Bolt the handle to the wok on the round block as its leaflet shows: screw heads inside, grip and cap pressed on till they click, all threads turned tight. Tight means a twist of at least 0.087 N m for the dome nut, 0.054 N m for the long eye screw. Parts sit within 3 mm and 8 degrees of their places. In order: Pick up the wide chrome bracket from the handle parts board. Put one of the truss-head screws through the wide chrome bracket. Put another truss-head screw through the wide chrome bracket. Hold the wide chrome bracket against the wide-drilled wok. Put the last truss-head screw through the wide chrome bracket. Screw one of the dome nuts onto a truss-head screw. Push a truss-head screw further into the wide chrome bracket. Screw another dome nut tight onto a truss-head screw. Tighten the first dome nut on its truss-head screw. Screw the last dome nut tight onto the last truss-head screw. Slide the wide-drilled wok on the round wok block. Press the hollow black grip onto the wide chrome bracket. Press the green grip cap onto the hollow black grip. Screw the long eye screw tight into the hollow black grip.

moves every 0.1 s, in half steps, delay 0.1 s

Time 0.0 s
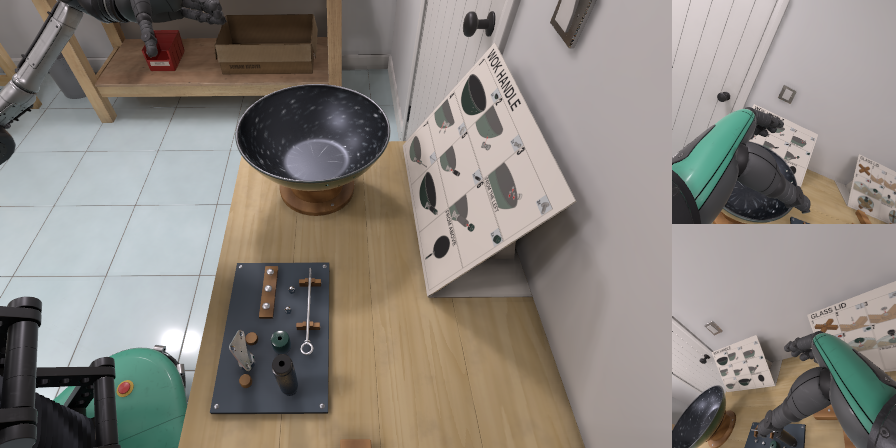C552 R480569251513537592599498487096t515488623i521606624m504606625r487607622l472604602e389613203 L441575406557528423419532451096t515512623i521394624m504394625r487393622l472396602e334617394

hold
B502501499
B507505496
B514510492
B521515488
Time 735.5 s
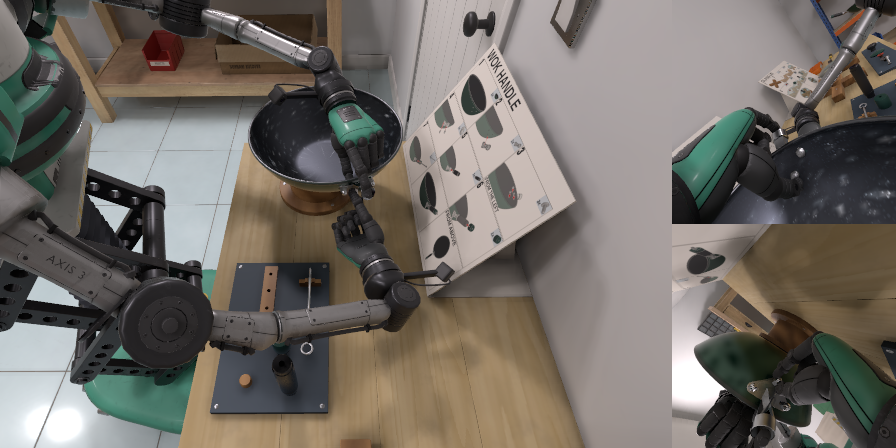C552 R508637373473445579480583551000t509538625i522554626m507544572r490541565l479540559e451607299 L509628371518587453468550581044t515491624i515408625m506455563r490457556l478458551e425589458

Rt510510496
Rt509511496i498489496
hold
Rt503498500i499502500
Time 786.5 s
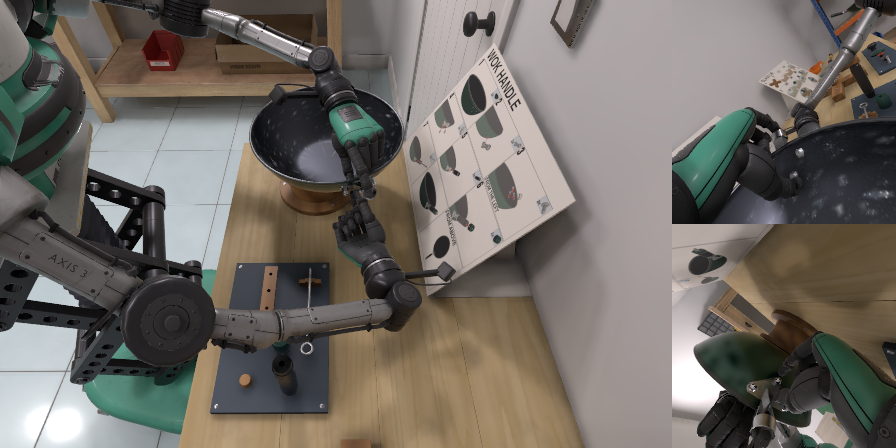C552 R509637373472445579480583551006t515532624i515562625m506543574r490540566l479539560e452607300 L509628371518587454468550581044t515490624i514408625m506455563r490457556l478458551e425588458

R503498501509502467500t500510498i501492498m500500497r500500497l500500497
R504500503510502462500t501511497i502491497
R503500501510502462500t501508497i501494498m500500497r500500497
R503500501510502462500t500507498i500496499m500500497r500500497l501501498
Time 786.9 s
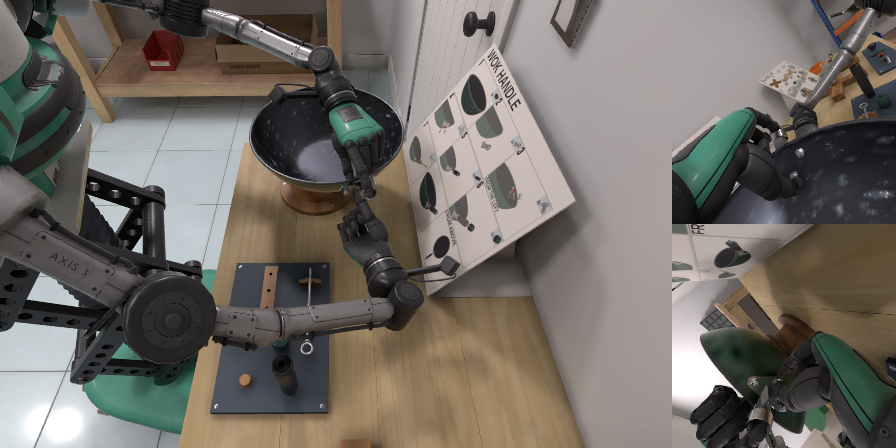C552 R509636373462447576497583556000t515535624i516557624m506543572r490540564l479540557e452607301 L509628371518587454468550581044t515490624i514408625m506455563r490457556l478458551e425588458

R503500501509502467500t500505499i500498500m500500497l501501498
R503500501505500482500t500502500i500500501m500500497r500500497l501501498 Lt502484499i501516501
Rt499502499m500500497r500501498l500500498
Ri500501500m500501498
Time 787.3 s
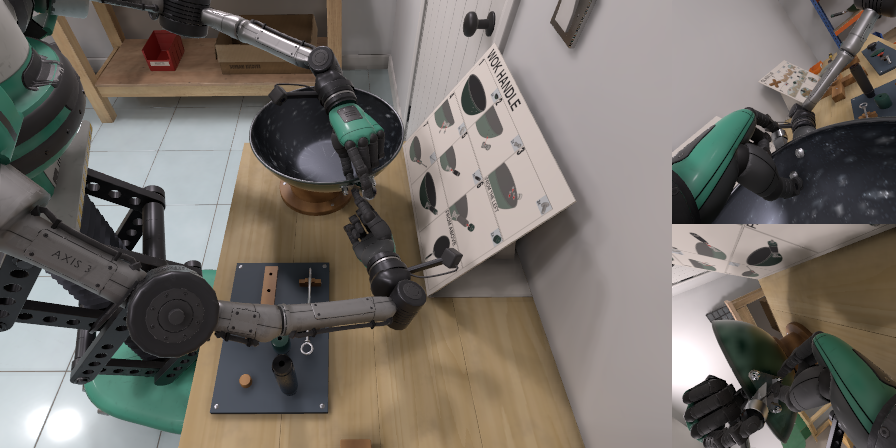C552 R509636373452452573515578561000t516535624i516557624m506543569r490540561l479541555e453607303 L509628371518587454468550581044t515490624i514408625m506455563r490457556l478458551e425588458

R498500501
Rt500503500i499500500m500500501r500500501l500500501
Rm500500502
Rr500500502l501499502
Rm500500502 Lt502483499
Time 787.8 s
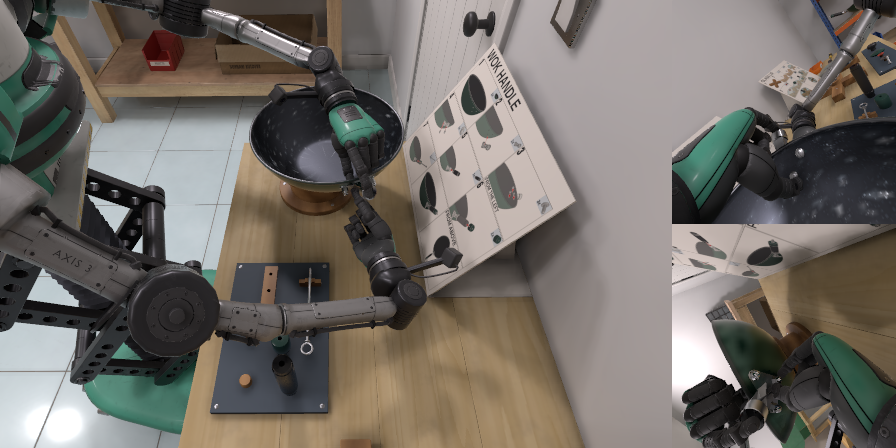C552 R509636373452452573515578561002t516535624i516558625m507544568r490541561l478540555e453607303 L509628371518587454468550581044t514490624i514408625m506455563r490457556l478458551e425588458

Rt499502499i500501500m500500502r500500502l501499502
hold
Rt499501500m500500502
Rt499498500i499502500m500500502r500500502l500500502
Rm500500502
Rm500500502r500500502
Rt500498500m500500502r500500502l500500502
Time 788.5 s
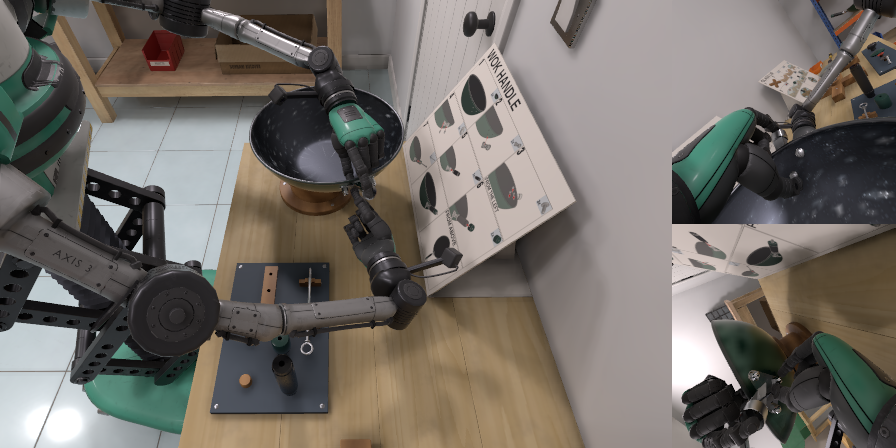C552 R509636373452452573515578561004t515533624i516560625m507544572r490541565l479539558e453607303 L509628371518587454468550581044t514490625i514408625m506455563r490457556l478458551e425588458

hold
hold
hold
hold
Rt499499501
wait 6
Rt500498500
hold
hold
Rt499497500
hold
hold
hold
hold
R499498498
Rt500498501
hold
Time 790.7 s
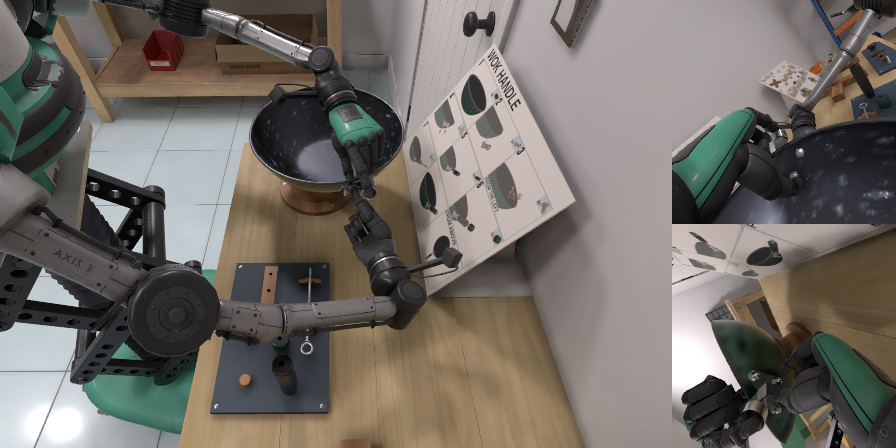C552 R509636373452452573515578561004t515533624i516561625m507544574r490541566l479539560e453607303 L509628371518587454468550581044t514490625i514408625m506455563r490457556l478458551e425588458

R500498500
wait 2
Rt500497501 L500500500500500500500
hold
Lt502483498
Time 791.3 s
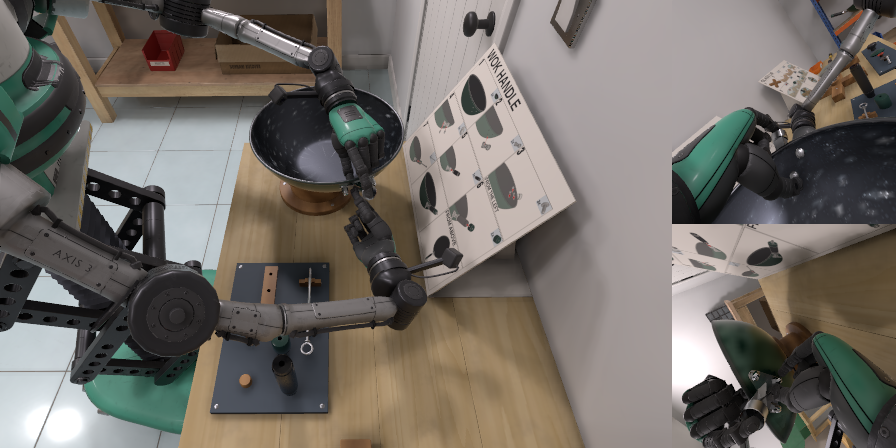C552 R509636373452452573515578561004t515533624i516561625m507544574r490541566l479539560e453607303 L509628371518587454468549581044t515490625i514408625m506455563r490457556l478458551e425588458

Rt500496501
hold
Rt500499501
Rt500505500i500497500
hold
Rt500501499i500496500
Ri500496500
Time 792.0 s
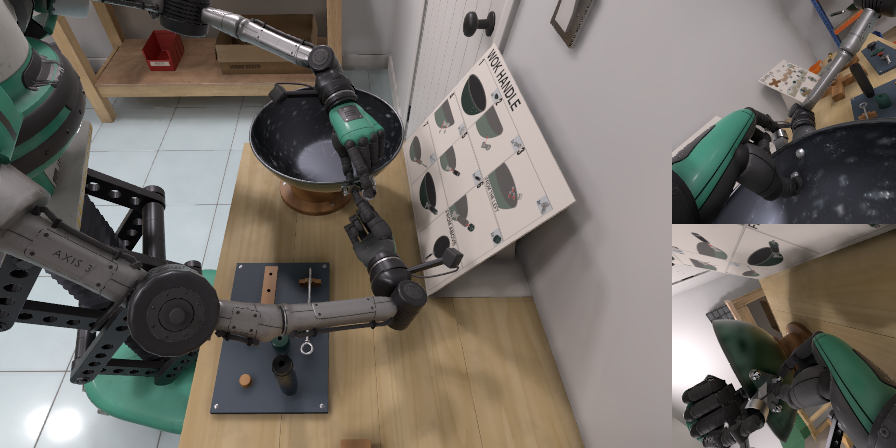C552 R509636373452452573515578561001t515536625i516559625m507544574r490541566l479539560e453607303 L509628371518587454468549581043t515489624i514408625m506455563r490457556l478458551e425588458

Rt501506498i501497499l500500499
Rt501512497i501493497m500500498r500500498l500500498 Lt501484499
Rt502518495i502488495m500500497r500500497l501500497
hold
R500502500t502515495m500500497r500500497l501501497
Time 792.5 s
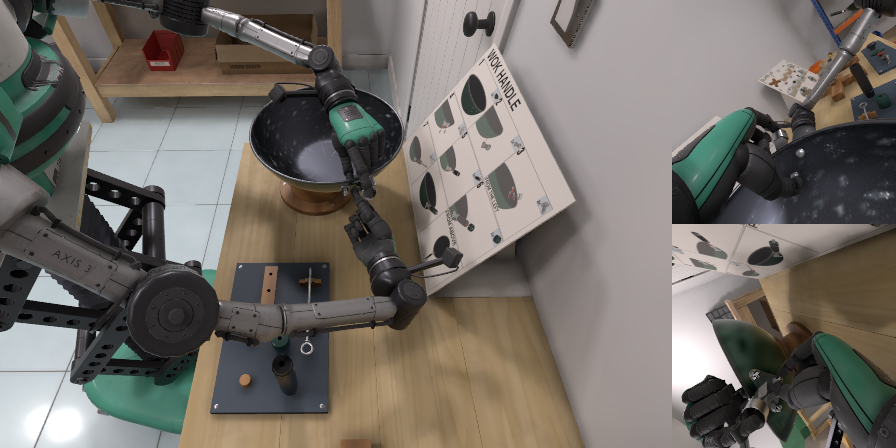C552 R509636373452452573515578561000t515537624i516557625m507544571r490541564l479539557e453607303 L509627371518587455468549581043t515489625i514408626m506455563r490457556l478458551e425588458

Rm500500497r500500497
Rm500500497l500500498
Rm500500497r500500497l500500498
hold
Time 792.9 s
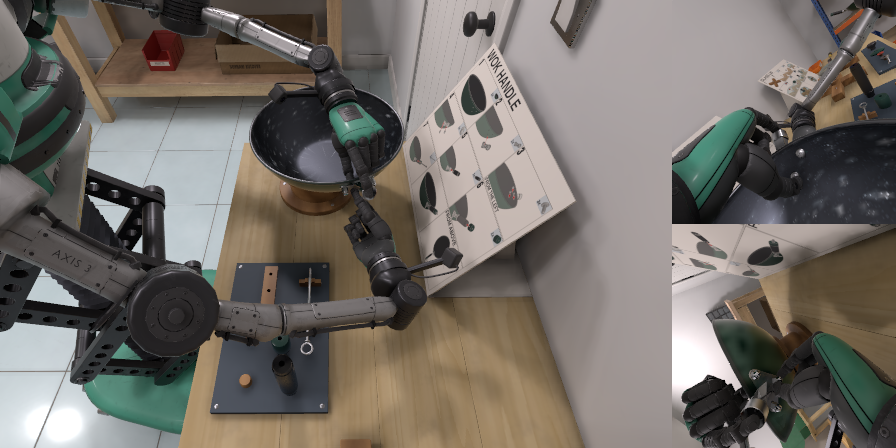C552 R509636373452452573515578561000t515537624i516557625m507544568r490540560l479540555e453607303 L509627371518587455468549581043t515489625i514408625m506455563r490457556l478458551e425588458

Rt502518493i503486494m500500497r500501497l500501498
Rt503525489i504479490m500500497l500501498
Rt503526489i504478490r499501498
Rm500501498r499501498l500501498
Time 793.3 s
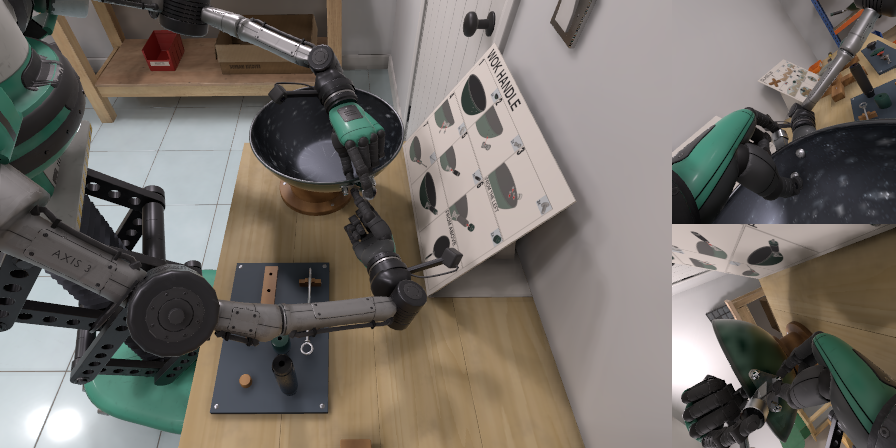C552 R509636373451452573515578561000t515538624i517556625m507544565r490541558l479541552e453607303 L509627371518587455468549581043t515489625i514408625m506455563r490457556l478458551e425588458

hold
Rr500501499
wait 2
R500502500497500508500
R498502501497500517500
R497502499496500520500
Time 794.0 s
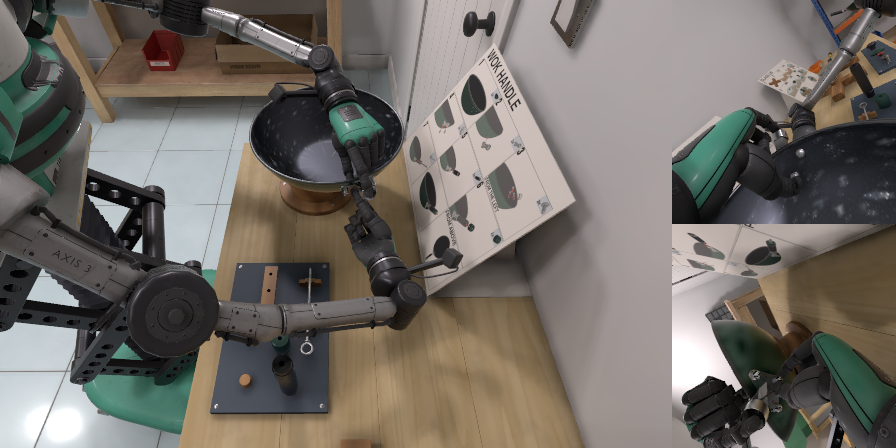C552 R509636373453451573512579561000t514538624i516556625m507545563r490542556l478542551e453607303 L509627371518587455468549581043t515489625i514408625m506455563r490457556l478458551e425588458

R497502499496500520500
R498502501497500512500
hold
R500502500
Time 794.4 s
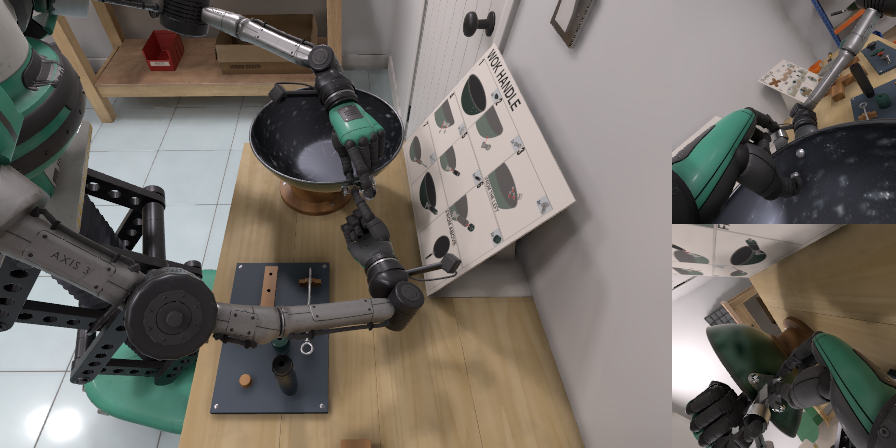C552 R509636373459447574504581559000t514538624i516556625m507545563r490542556l478542551e452607302 L509627371518587455468549581043t515489625i514408625m506455563r490457556l478458551e425588458

hold
Rt506526489m500500499r500501500
hold
R500502500498500505500
R497502499495500518500
R497502499493500528500
R497502499494500520500
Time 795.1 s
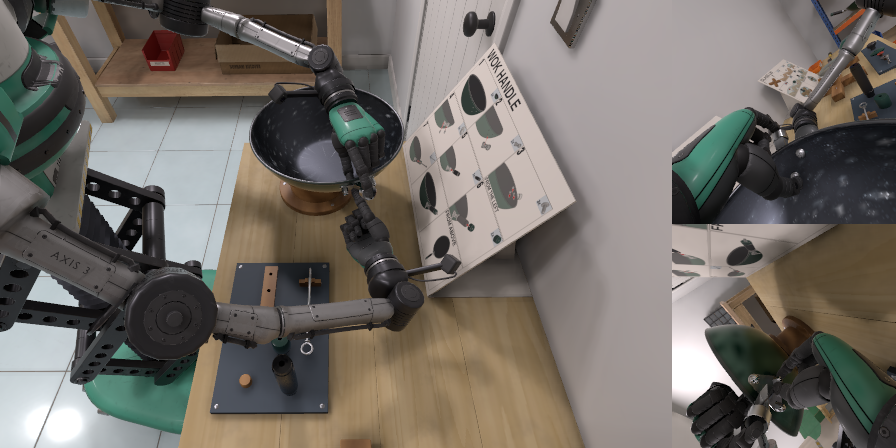C552 R509636373463446576497582557000t514538624i516556625m507545562r490543556l478542551e452608302 L509627371518587455468549581043t515489625i514408625m506455563r490457556l478458551e425588458

hold
hold
hold
R497502499497498512500
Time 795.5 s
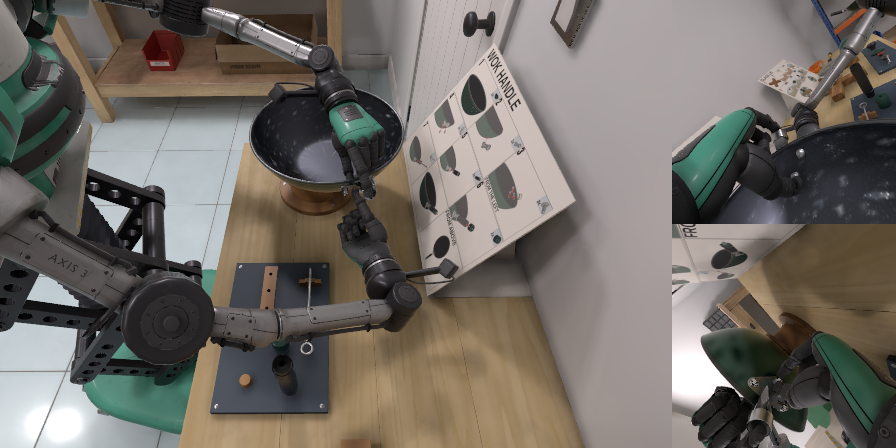C552 R509636373467445576492582556000t513538624i517556625m507545562r490543556l478542551e451608301 L509627371518587455468549581043t515489625i514408625m506455563r490457556l478458551e425588458

R497502499493498523500
R497502499493500519500t508526488
hold
hold
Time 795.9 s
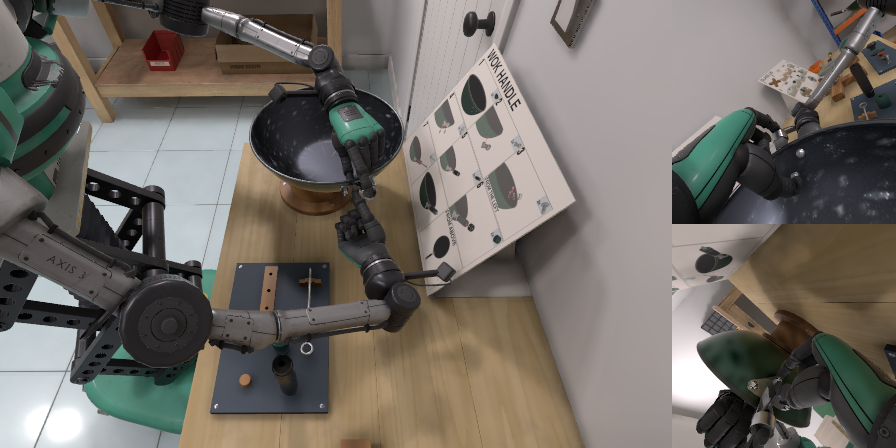C552 R509636373472444578483583553000t513538624i517556625m507545562r490543556l478542551e451608300 L509627371518587455468549581043t515489625i514408625m506455563r490457556l478458551e425588458

hold
hold
R503500501494500512500
R503500501491500522500
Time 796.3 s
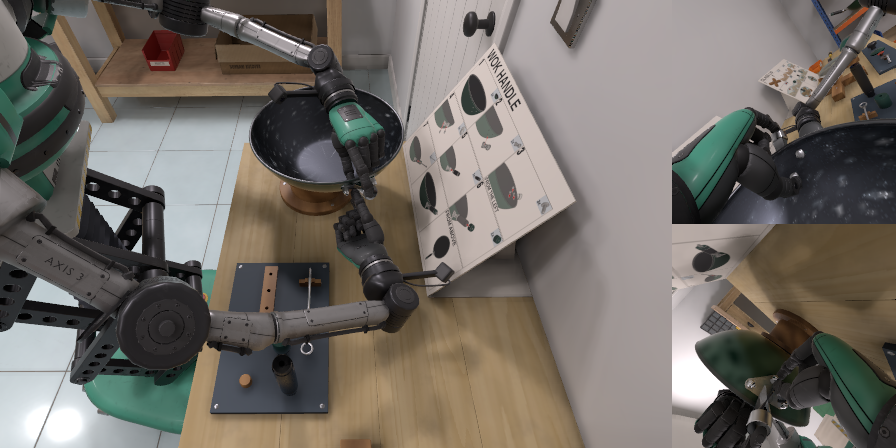C552 R508636373472444578482583553000t515539624i516554624m507545562r490543556l478542551e451608300 L509627371518587455468549581042t514489625i514408625m506455563r490457556l478458551e425588458

R503500501493500517500
Rt506524489i503482491 L497502499i502516501
hold
hold
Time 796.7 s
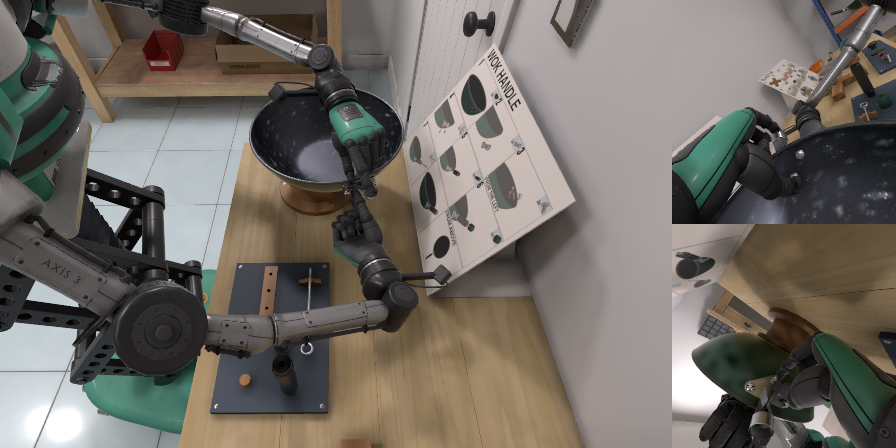C552 R507637373477446581474583549000t516550620i521552623m507545562r490543556l478542551e450608298 L509627371518587455468549581041t514487625i514409626m506455563r490457556l478458551e425587458

Rt502512495i499484492
Rt502507497i497487494
Rt503505499i498489495m500500501l500500501
Rt506497501i500496498m500499504r500499502
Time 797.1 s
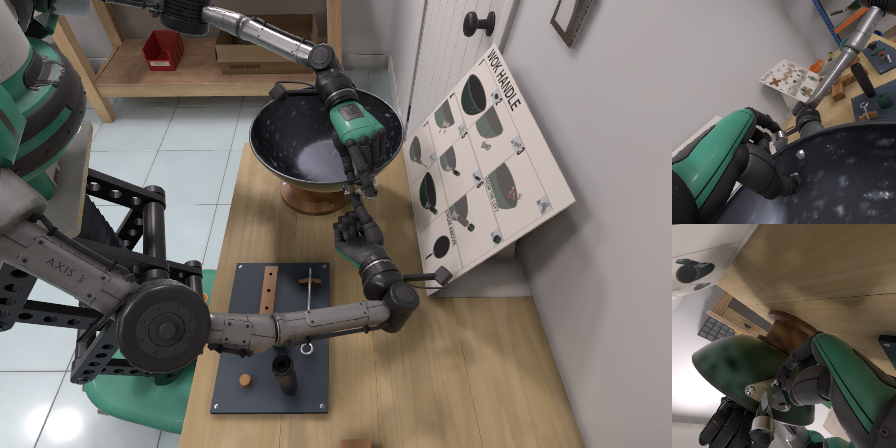C552 R509637373478446581474583549000t510551619i517552623m507545562r490543556l478542551e450608299 L509627371518587455468549581041t515487625i514409626m506455563r490457556l478458551e425587458

Rt506486504i499505501m500497506r500498506l501498505
Rt505481505i497509502m499499509r500498508l501498507
Rt505482505m499500508r500498507
Rt505484504i498506501r500499505l500499504
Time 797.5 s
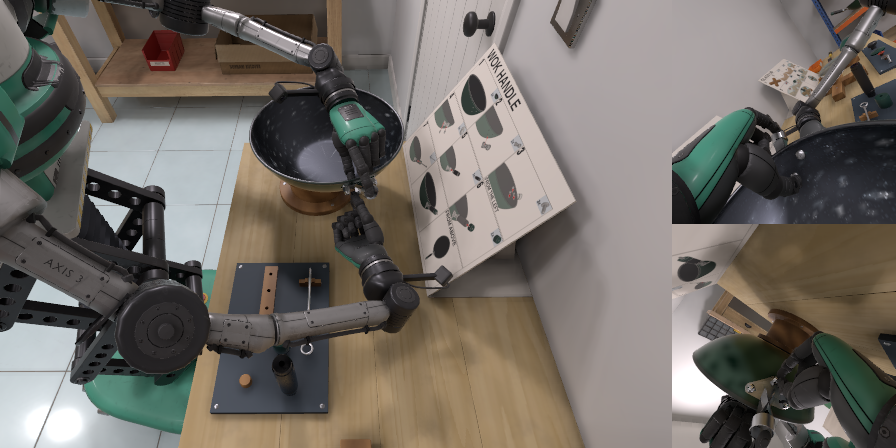C552 R509636372477445581474583549000t511541622i516559625m506543570r490541563l479540557e450608299 L509627371518587455468549581041t514487625i514409626m506455563r490457556l478458551e425587458

Ri499502500r500500502l500500502
Rm500500501r500500501
hold
hold
Rt500496501
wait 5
Rt499496501
hold
hold
hold
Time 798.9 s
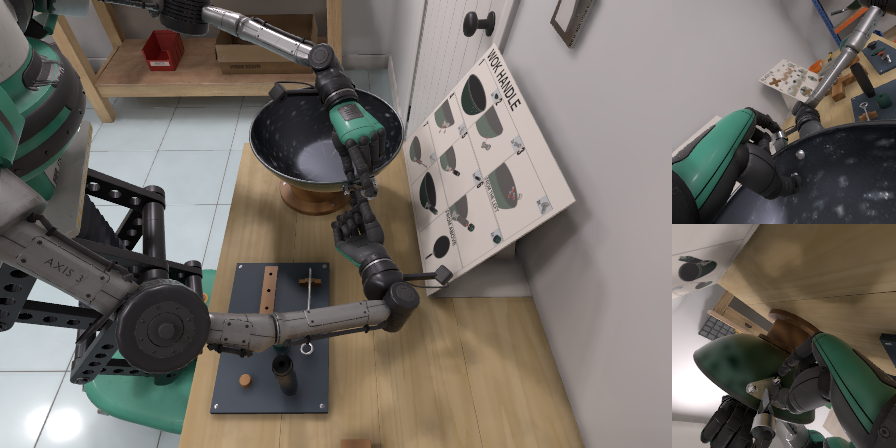C552 R509636373477445581474583549006t515532624i515562625m506544574r490540566l479539559e450608299 L509627371518587455468549581041t514487625i514409626m506455563r490457556l478458551e425587458

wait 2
R501498502504502489500t499500500i500499500
R503498501508502476500t500506499i501494499m500500499r500500499l500500499
R504498503509502469500t501510497i502490497m500500497r500500497l500500497
R504500503509504467500t501512496i502488496l501500497
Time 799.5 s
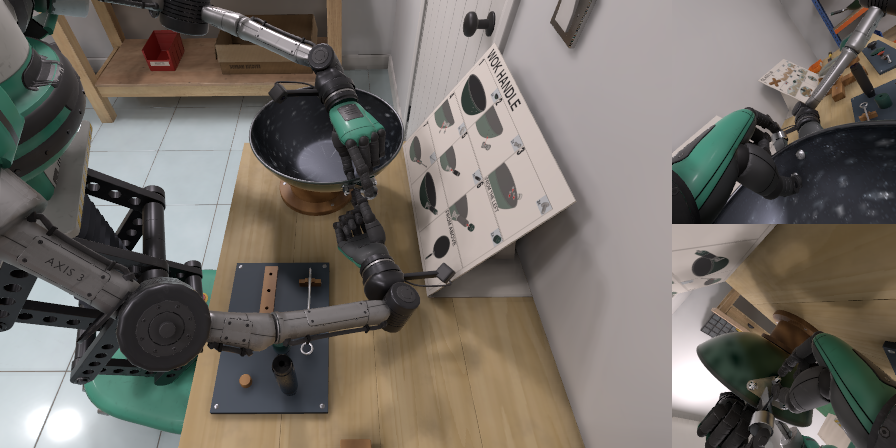C552 R509636373472445579484583553002t515534624i516559625m506544574r490540566l478539559e450608299 L509627371518587455468549581041t515487625i514409626m506455563r490457556l478458551e425587458

R504500503510504466500t499497501i499503501m500500501r500500501l500500501
R505500502510504466500t500496501l500500502
R505498502509504469500t500495501i499505501
R505498502509504472500t500497501i500502501m500500501l500500501
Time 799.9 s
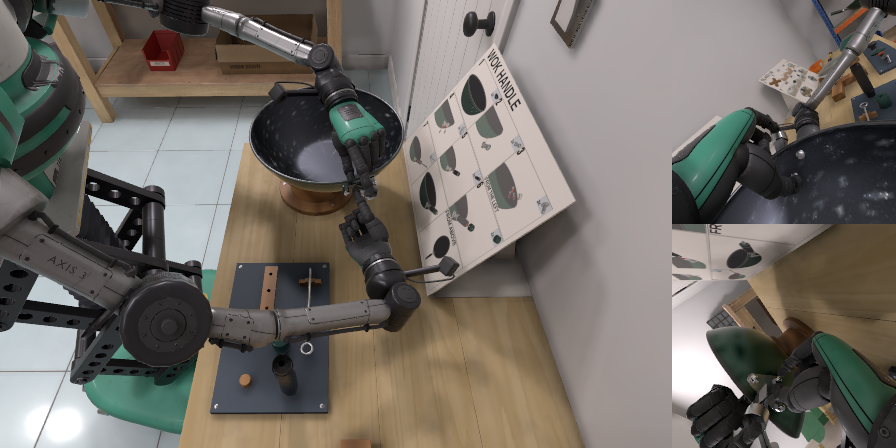C552 R509636373460448575507580559004t515533624i515561626m506544574r490540566l478539559e451609301 L509627371518587455468549581041t515487625i514409626m506455563r490457556l478458551e425587458

R501498502507502481500t500499500
R500498500i500499500
Rt499499500
hold
Rt499498501
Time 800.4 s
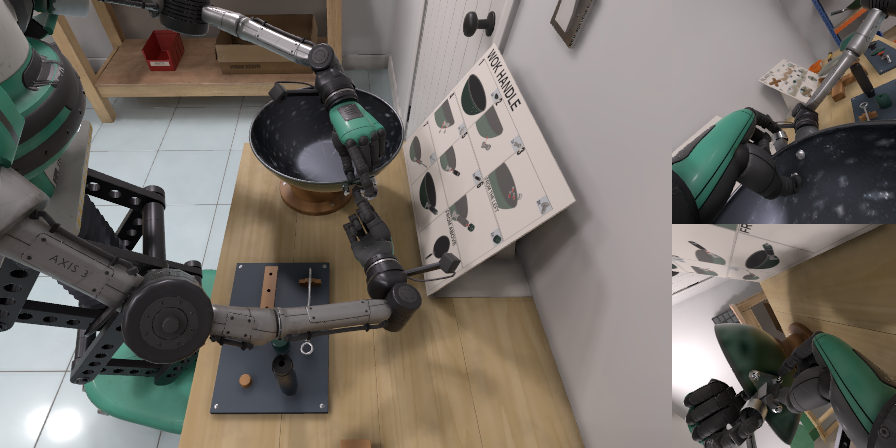C552 R510636373457449574514577562004t515534624i516561626m506544574r490540566l478539559e451609302 L509627371518587455468549581041t515487625i514409626m506455563r490457556l478458551e425587458

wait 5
Rt499497501
hold
hold
Rt499497500
hold
hold
Rt499496500
hold
hold
hold
hold
Rt499497501
hold
hold
hold
hold
Rt499496502
hold
hold
Rt499496501
hold
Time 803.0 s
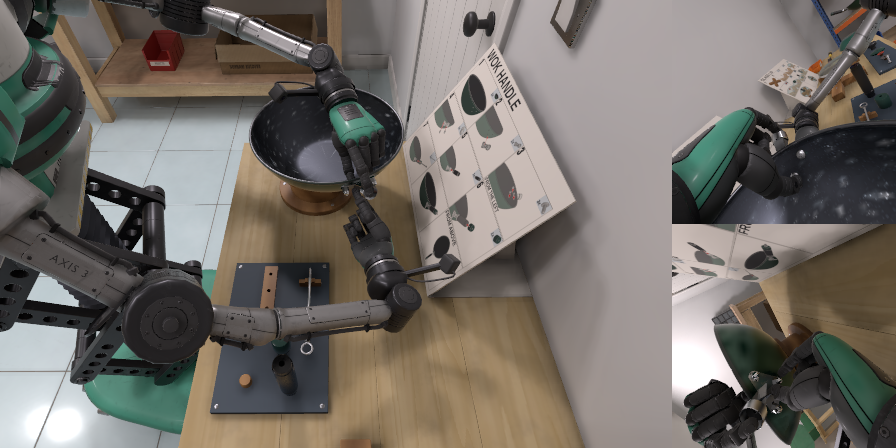C552 R510636373457449574514577562004t515533625i516561626m506544574r490540566l478539559e451609302 L509627371518587455468549581041t515487625i515409626m506455563r490457556l478458551e425587458

Rt499496500
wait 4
Rt499495501
hold
hold
Rt500501500i500497500
Rt500505500i500494500
Ri501494500
Rt500505500i500497500
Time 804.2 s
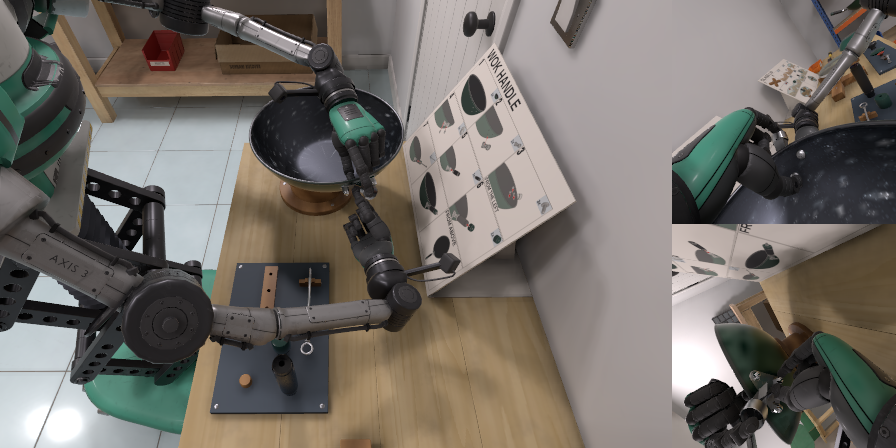C552 R510636373457449574514577562001t515535625i516558626m506544574r490540566l478539559e451609302 L509627371518587455468549581041t515487625i515409626m506455563r490457556l478458551e425587458

Rt501504499i501494498
Rt501509497i502489496m500500498r500500498l501500498
Rt502514494i503484493m500500497r500500497
Rm500500497l501500497
Rt502515494i503484494m500500497r500500497
Rt502515495m500500497r500500497l501500498
Rm500500497r500500497l500500498
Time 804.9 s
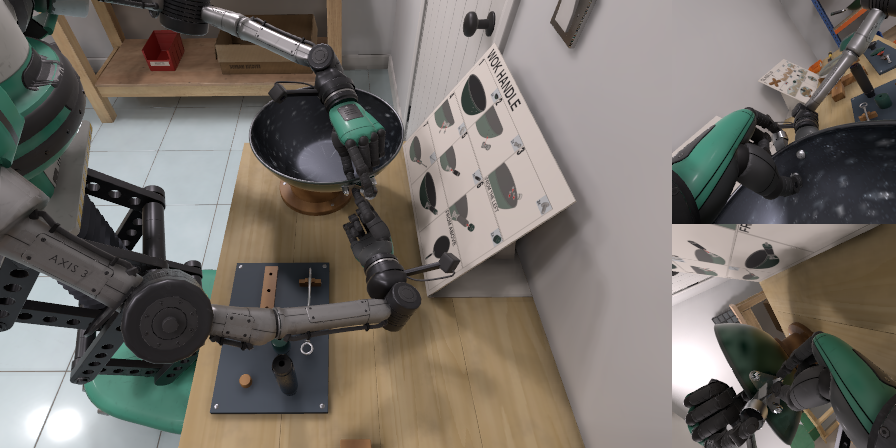C552 R509636373457449574514577562000t515536624i517556625m506544571r490540563l479539557e451609302 L509627371518587455468549581041t515487625i515409626m506455563r490457556l478458551e425587458

hold
Rm500500497r500500497l500500498
hold
Rt503519493i502481492m500500497r500501497l500501498
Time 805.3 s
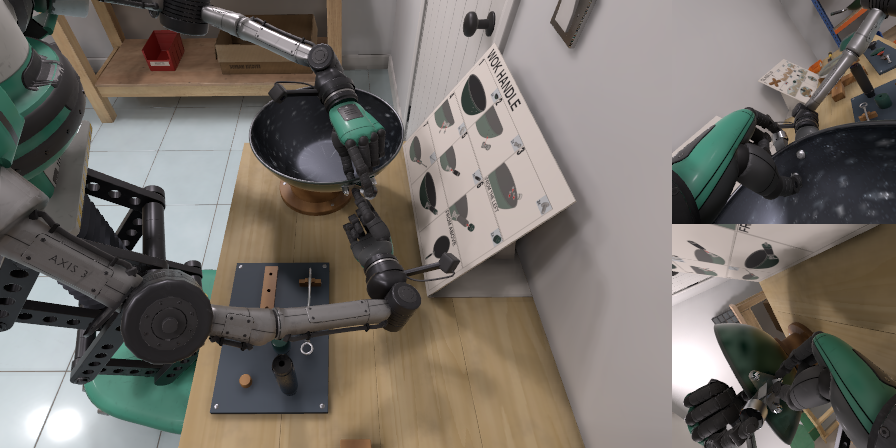C552 R509636373457449574514577562000t515537624i518556626m506544567r490540559l479539554e451609302 L509627371518587455468549581041t515487625i515409626m506455563r490457556l478458551e425587458

Rt504525490i503475488m500500497
Ri502474488l500501499
Rt505525489i500474487m500501498r499501499l500501499
Rl500501499
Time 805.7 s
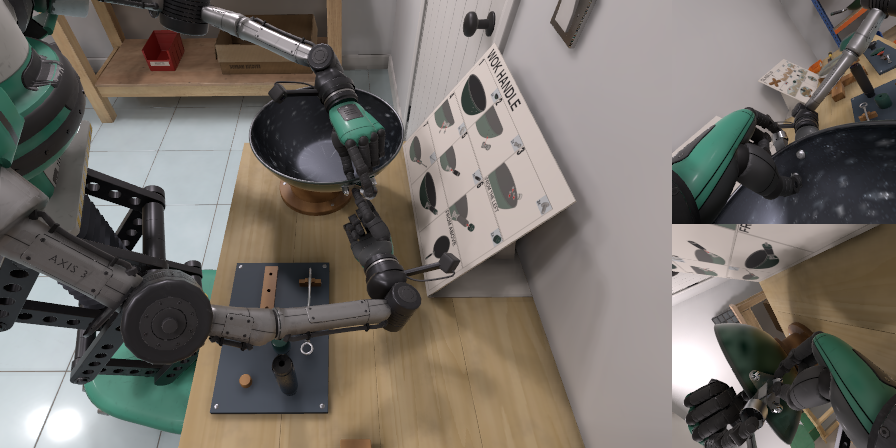C552 R510636373457449574515577562000t514537624i518556626m506544564r491541557l479540552e451609302 L509627371518587455468549581041t515487625i515409626m506455563r490457556l478458551e425587458

Ri505475488r499501499
hold
hold
R498500501495492509500t507526489r500502499
R498500501492486515500
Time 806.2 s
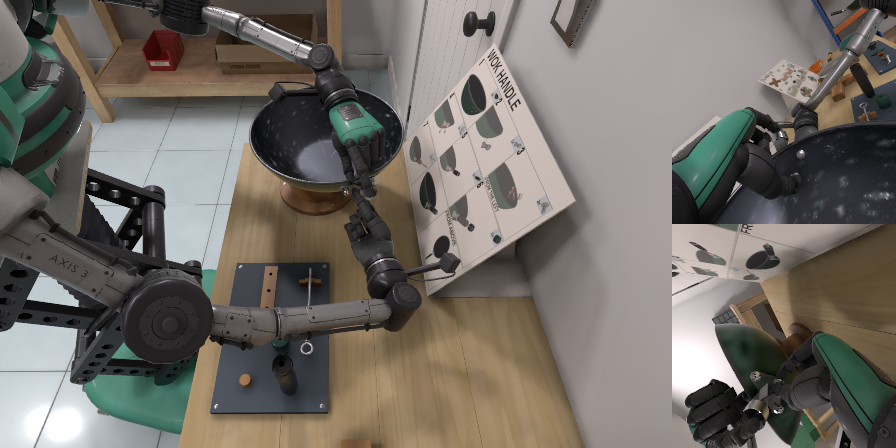C552 R510636373457449574514578562000t514537624i516555626m506545563r490542556l478541551e451608303 L509627371518587455468549581041t515487625i515409626m506455563r490457556l478458551e425587458

R500500500493490512500
hold
hold
hold
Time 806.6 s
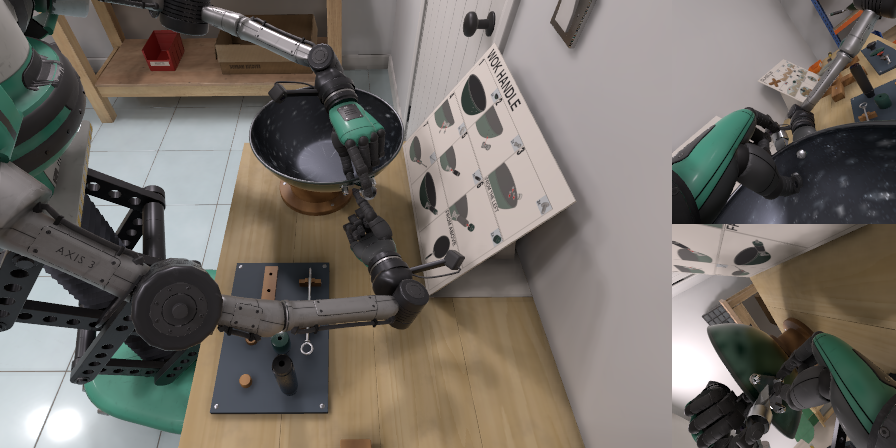C552 R510636373456449574505581559000t514537624i516555626m506545563r490543556l478541551e453607305 L509627371518587455468549581041t515487625i515409626m506455563r490457556l478458551e425587458

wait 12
Rt508526489
hold
hold
hold
hold
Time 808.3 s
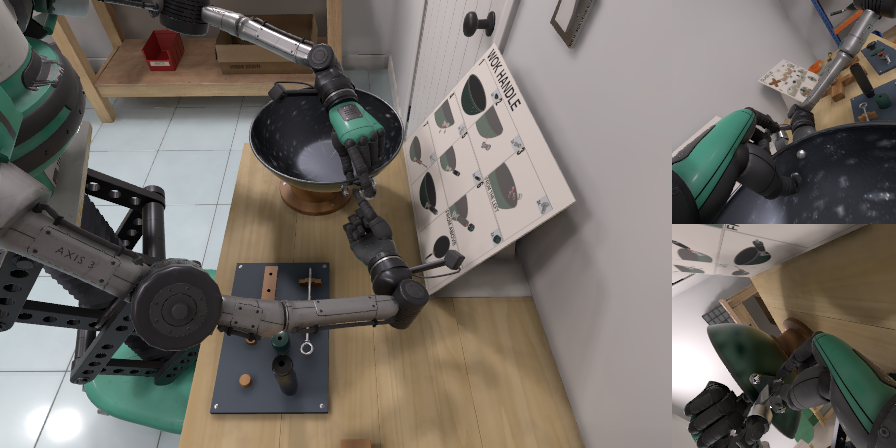C552 R510636373456449574505581559000t514537624i516555626m506545563r490543556l478541551e453607305 L509627371518587455468549581041t515487625i515409626m506455563r490457556l478458551e425587458

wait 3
R498500501498494510500
R498500501496488515500
R498500501497490512500
hold
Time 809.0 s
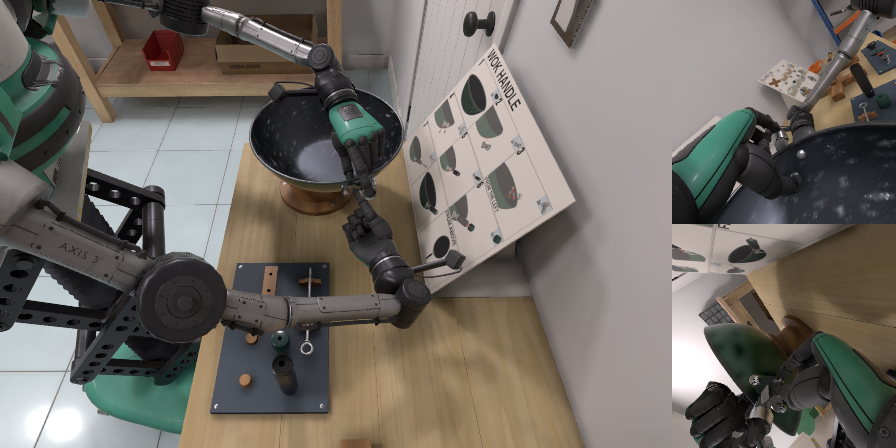C552 R510636373456447573497582558000t514537624i516555626m506545563r490543556l478541551e456604309 L509627371518587455468549581041t515487625i515409626m506455563r490457556l478458551e425587458

hold
R500500500
R500500500499500503500
R498500501496498511500
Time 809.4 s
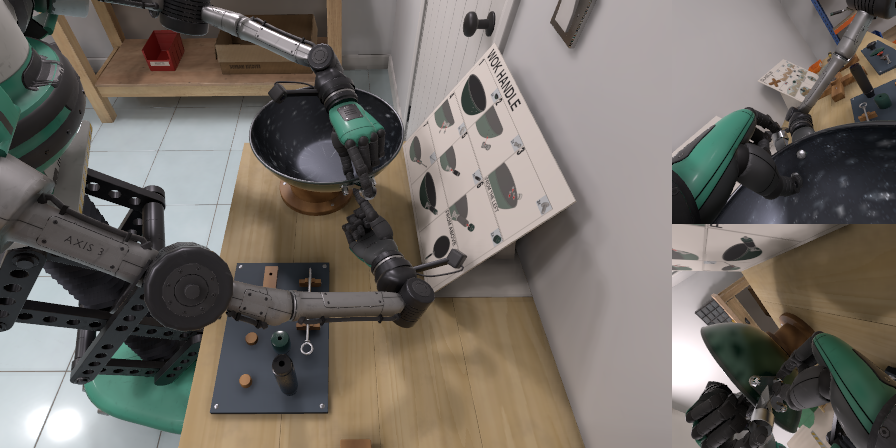C552 R510636373456447572496582558000t514537624i516555626m506545563r490543556l478541551e456604310 L509627371518587455468549581041t515487625i515409626m506455563r490457556l478458551e425587458

R498500501494496514500
R498500501496496511500
hold
Rt509526489i505476489
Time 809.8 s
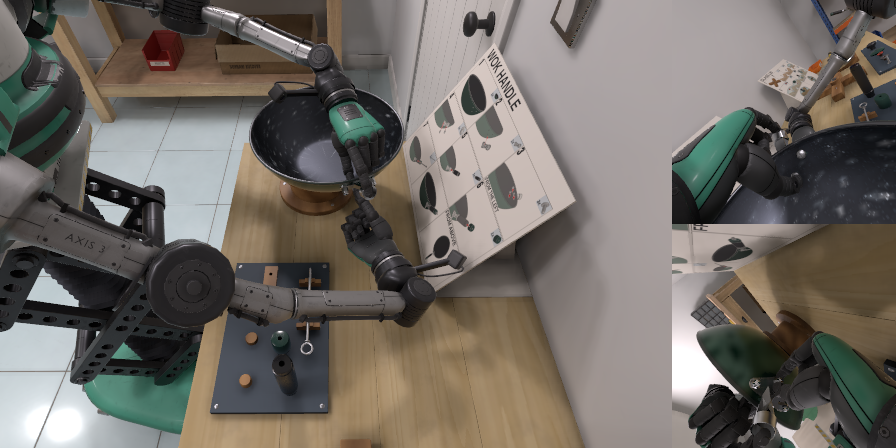C552 R509636373459446573489583555000t514537624i516555626m506545563r490543556l478541551e457604311 L509627371518587455468549581041t515487625i515409626m506455563r490457556l478458551e425587458

hold
hold
R498500501495498509500
R498500501493496517500
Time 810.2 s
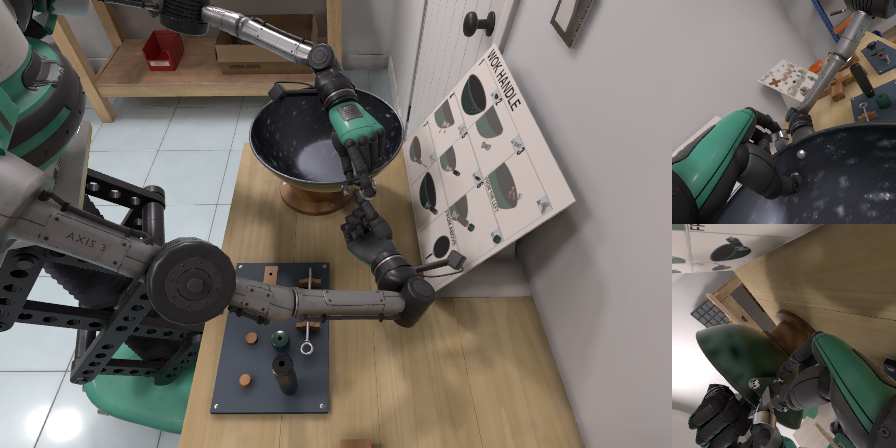C552 R509636373459445573488583555000t515536624i516555626m506545563r490543556l478541551e457604311 L509627371518587455468549581041t515487625i515409626m506455563r490457556l478458551e425587458

R498500501494498514500
hold
hold
R500498500
